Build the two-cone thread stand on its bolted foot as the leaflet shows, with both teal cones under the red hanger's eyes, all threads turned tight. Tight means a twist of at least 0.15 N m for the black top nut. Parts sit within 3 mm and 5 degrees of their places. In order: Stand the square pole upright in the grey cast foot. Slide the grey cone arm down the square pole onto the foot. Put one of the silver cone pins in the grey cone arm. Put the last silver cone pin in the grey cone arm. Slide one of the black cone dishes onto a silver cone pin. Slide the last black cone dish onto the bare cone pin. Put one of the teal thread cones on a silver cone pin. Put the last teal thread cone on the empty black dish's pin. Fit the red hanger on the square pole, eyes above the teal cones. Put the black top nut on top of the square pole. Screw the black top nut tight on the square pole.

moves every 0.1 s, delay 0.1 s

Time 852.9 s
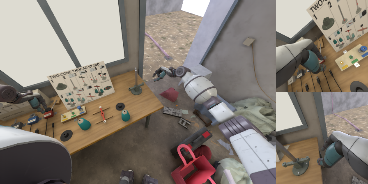C551 R537656416433574495493500600021t522530653i523587654m509554593e612615284 L336650333509596475537473411009t521462654i523420655m508446593e342596208

L497504500499522499500
L497505500500522498500
L496505501500522498500
L496505501501522499500
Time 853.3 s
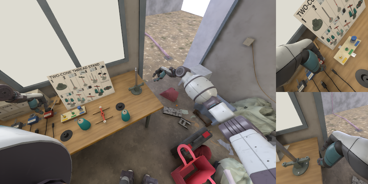C551 R537656416433574495493500600021t522530653i523587654m509554593e612615284 L335652332501596471506471404009t521462654i523420655m508446593e339592210

L495505502502522499500
L495505502503522498500
L495505503504521498500e497496506
L495505504505521499500
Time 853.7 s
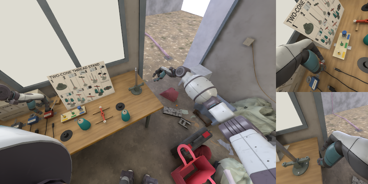C551 R537657416433574495493500600021t522530653i523587654m509554593e612615284 L333654333493596474474473407009t521462654i523420655m508446593e338590212

L495506505505521500500
L495505506507521499500
L494505506507521499500
L494506506508521500500
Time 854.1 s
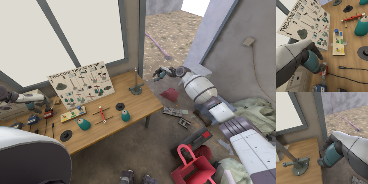C551 R537656415433574495493500600021t522530653i523587654m509554593e612615284 L330656336488598485447481418009t521462654i523420655m508446593e338590214

L494506508509520500500
L494506508510520500500
L494505509511520500500
L494505509511519501500
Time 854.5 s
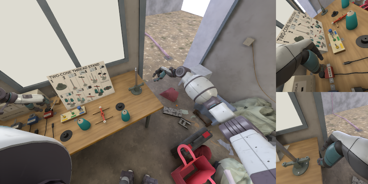C551 R537656415433574495493500600021t522530653i523587654m509554593e612615284 L328658339485599502424490435009t521462654i523420655m508446593e339594216

L494505510512518501500
L494505510513517501500
L494504510513517502500
L494503511514517502500e504509508
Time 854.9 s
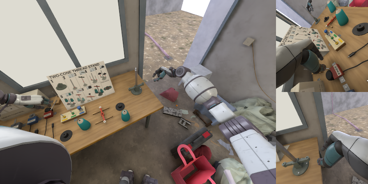C551 R537656415433574495493500600021t522530653i523587654m509554593e612615284 L325660344487596523410499457009t521462654i523420655m508446593e341599219

L494502512515516502500
L494502512515515502500
L495501512515514503500
L495501511514512503500
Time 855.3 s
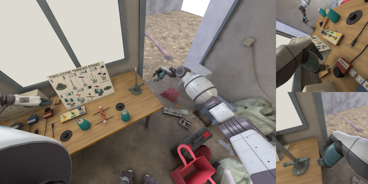C551 R537656415433574495493500600021t522530653i523587654m509554593e612615284 L323661350493589546402502480009t521462654i523420655m508446593e344603223

L495501509513510502500
L496500507510508502500
L497499505507505502500
L499499503504503501500
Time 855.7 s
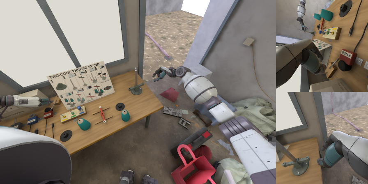C551 R537656415433574495493500600021t522530653i523587654m509554593e612615284 L321660355498578562400501496009t521462654i523420655m508446593e346608226

L500500501
hold
hold
hold
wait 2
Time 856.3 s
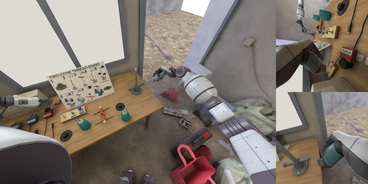C551 R537656415433574495493500600021t522530653i523587654m509554593e612615284 L320660355499576565400500498009t521462654i523420655m508446593e347609227

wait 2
L498513499
L497527499500501500500
L498534499e505507508
L499530501
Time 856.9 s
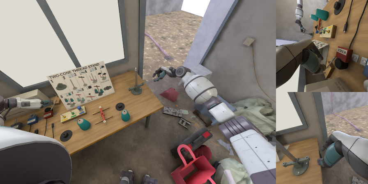C551 R537656415433574495493500600021t522530653i523587654m509554593e612615284 L320668355500576565400500499009t521462654i523420655m508446593e348611228

L499525500499500501500
L500520498
L501509500
hold
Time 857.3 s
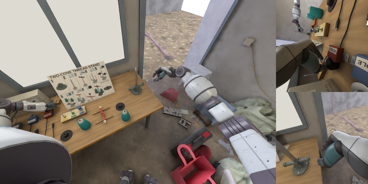C551 R537657416433574495493500600021t522530653i523587654m509554593e612615284 L319678355500577564400500499009t521462654i523420655m508446593e350613232

hold
hold
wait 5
L499500500t500496500i500503500
L499499500t500494500i500505500
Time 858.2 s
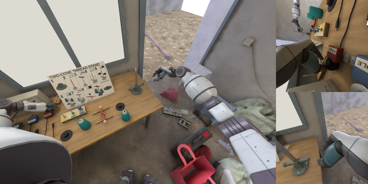C551 R537657416433574495493500600021t522530653i523587654m509554593e612615284 L320678356499577564400500499009t521462654i523420655m508446593e350614232

Lt500494500i500505500
Lt500494500i501505500
Lt500495500i501505500
Lt500495500i501506500
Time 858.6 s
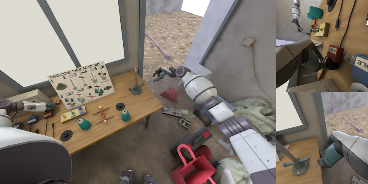C551 R537657416433574495493500600021t522530653i523587654m509554593e612615284 L319677356499577564400500499000t521455654i524426655m508446593e350613232

Lt500494500i500506500
Lt500498499i500503499
Lt501495498i501505498m500500499
Lt501492497i501509497m500501496
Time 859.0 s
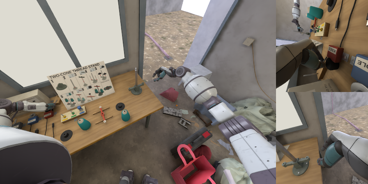C551 R537657416433574495493500600021t522530653i523587654m509554593e612615284 L319677356499577564400500499000t521452654i524430656m508446593e350613232

Lt501491497
Lt501491497i501509497m500500496
Lm500500496
Lm500500496
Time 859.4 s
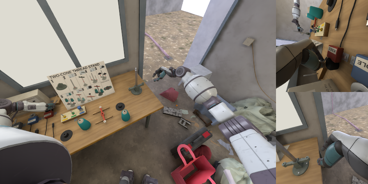C551 R537657416433574495493500600021t522530653i523587654m509554593e612615284 L319677356499577564400500499000t521451653i524431655m508446588e350613232

L500498500m500500496
L500495500
L500493500m500500496
L500491500
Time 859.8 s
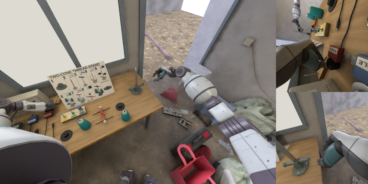C551 R537657416433574495493500600021t522530653i523587654m509554593e612615284 L319676356499577564400500499000t521451653i524431655m508446583e350613231

L500489500m500499497
L500486500
L500483500
L500481500m500499498
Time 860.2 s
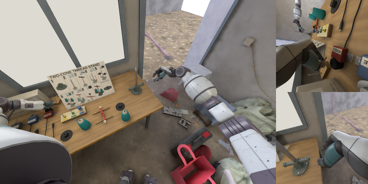C551 R537657416433574495493500600021t522530653i523587654m509554593e612615284 L319671355499577564400500499000t521451653i524431655m508445580e349612230

L500480500
L499480500e494491495
L500482501
L499487500
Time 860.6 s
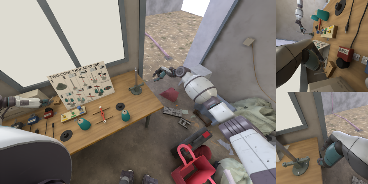C551 R537656416433574495493500600021t522530653i523587654m509554593e612615284 L319663355499577564400499499000t521451653i524431655m508444578e347609228

L500492500
hold
hold
hold
L502485493
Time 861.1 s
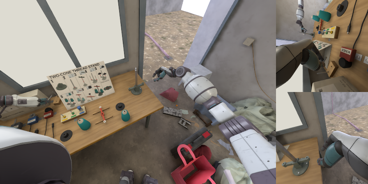C551 R537656415433574495493500600021t522530653i523587654m509554593e612615284 L319660355499577564400500499000t521451653i524431655m508444578e346607227

L505468486
L509454480
L515449479499499500500e496488472
L526450486497499499500e495487478
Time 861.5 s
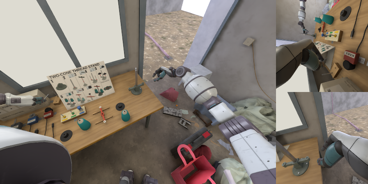C551 R537656415433574495493500600021t522530653i523587654m509554593e612615284 L322648350499577564400499499000t521451653i524431655m508444578e345606220

L538455496495499497500e494487489
L548468510492498496500
L554481522490497496500
L557491528490497496500
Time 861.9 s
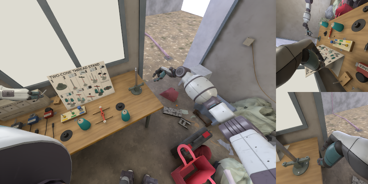C551 R537656416433574495493500600021t522530653i523587654m509554593e612615284 L336630348499581558400502496000t521451653i524431655m508444578e343600215

L558494530490497496500e488484529
L558495530490497496500e486478533
L558495529490497496500e487476537
L558495530490496495500t503491497e488473541
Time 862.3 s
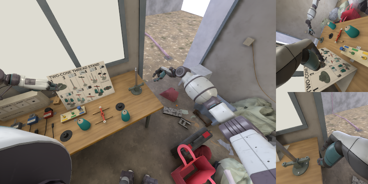C551 R537656415433574495493501600021t522530653i523587654m509554593e612615284 L361627359501589545401505491000t521451653i524431655m508444578e337592226

L557495530490496495500
L555497530490497496500
L553496529492497496500e492457549
L540496522494498497500e495462539
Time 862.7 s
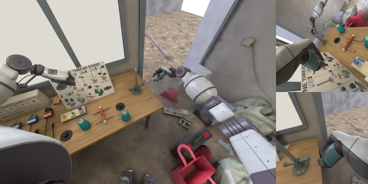C551 R537657415433574495493501600021t522530653i523587654m509554593e612615284 L385626371504595531402509484000t521451653i524431655m508444578e332579245

L525498513496499497500e498472526
L515499508498499498500e498474517
L512498508498499498500e500482516
L513499508498499498500e503498514
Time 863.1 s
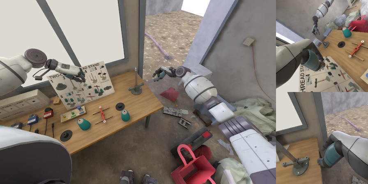C551 R537656416433574495493500600021t522530653i523587654m509554593e612615284 L398625377506597524402510481000t522451653i524431655m508444578e330564259

L515499509498499498500t501492498e506514512
L515499509498499499500e508522512
L517499509497499499500e511531513
L523499512496498498500e517543517
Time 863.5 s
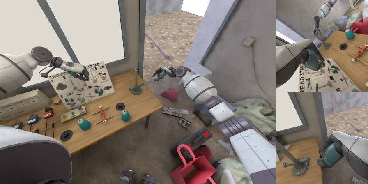C551 R537656416433574495493500600021t522530653i523587654m509554593e612615284 L404625380508598520403512479000t521451653i524431655m508444578e333567264

L530497516495498498500e525552524
L534498517494498498500e532554529
L539498520494498498500e534545534
L545497523493497498500e535532540
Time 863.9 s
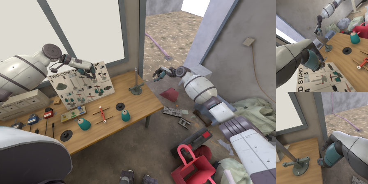C551 R537656415433574495493500600021t522530653i523587654m509554593e612615284 L415624386510599513404513476000t521451653i524431655m508444578e343587274

L550497525491497498500
L554496528490497497500
L556496529490496497500
L558497529490496497500
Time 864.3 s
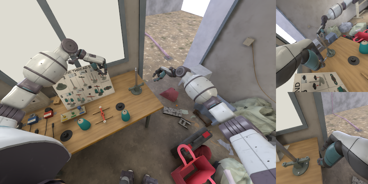C551 R537656416433574495493500600021t522530653i523587654m509554593e612615284 L435623396514599501406513470000t521451653i524431655m508444578e359599293

L557496529491496496500
L557496529491496496500
L557497529491496497500
L557497529491497497500
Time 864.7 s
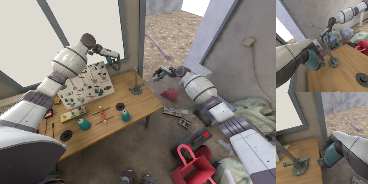C551 R537656415433574495493500600021t522530653i523587654m509554593e612615284 L460621408520597486408513463000t521451653i524431655m508444578e379603312

L557498528490496496500
L557499528490496496500
L556506525488495496500
L553519517485494495500
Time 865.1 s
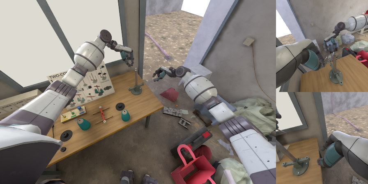C551 R537656415433574495493500600021t522530653i523587654m509554593e612615284 L484620420526593472411512456000t521451653i524431655m508444578e402601328

L545534507482493493500
L531545495481492493500
L517548487482492494500
L507544484485493494500
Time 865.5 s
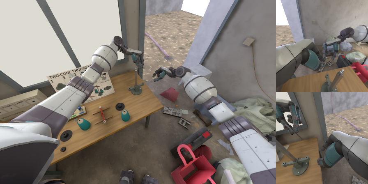C551 R537657415433574495493501600021t522530653i523587654m509554593e612615284 L504631423536580452416506446000t521451653i524431655m508444578e421603333

L503537485488495495500
L503529488491496497500
L503521492494497498500
L501511496
